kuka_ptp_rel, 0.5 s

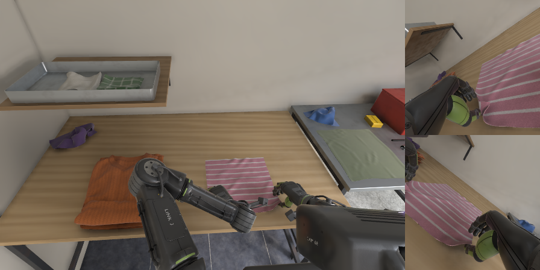R joints 56 52 -73 140 17 -77 75, 427 -112 33, 30 14 -94, 93 17 32, 25, tips 15 27 124, 21 66 125, 4 66 125, -13 67 121, -27 69 109. L joints 103 27 -119 135 40 -104 134, 424 133 37, 30 11 -95, -87 -37 -32, 25, tips 15 -27 124, 21 -66 125, 4 -66 125, -13 -67 121, -28 -69 110. Torso joints 300. Base. Camera -46 230 777, 76 -6 -65, -6 -100 1

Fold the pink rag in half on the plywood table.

R: PTP_REL {A1 8.07, A2 -3.43, A3 2.28, A4 -1.79, A5 11.95, A6 -9.36, A7 -2.15}
R: GRIP(38.5)
R: SET_thumb({thumb_x 0.0, thumb_y -5.4, thumb_z 0.2})
R: SET_index({index_x 0.0, index_y 6.0, index_z 0.1})
R: SET_middle({middle_x 0.0, middle_y 6.1, middle_z 0.0})
R: SET_ring({ring_x 0.0, ring_y 6.2, ring_z 0.0})
R: SET_little({little_x -0.1, little_y 6.4, little_z 0.0})
L: PTP_REL {A1 7.90, A2 9.69, A3 0.19, A4 2.48, A5 2.75, A6 13.20, A7 -13.55}
L: GRIP(38.7)
L: SET_thumb({thumb_x -0.3, thumb_y 7.0, thumb_z 0.1})
L: SET_index({index_x 0.0, index_y -6.2, index_z -0.1})
L: SET_middle({middle_x -0.1, middle_y -6.2, middle_z 0.0})
L: SET_ring({ring_x 0.0, ring_y -5.9, ring_z 0.1})
L: SET_little({little_x 0.0, little_y -6.1, little_z 0.0})
SET_torso({t1 -0.8})
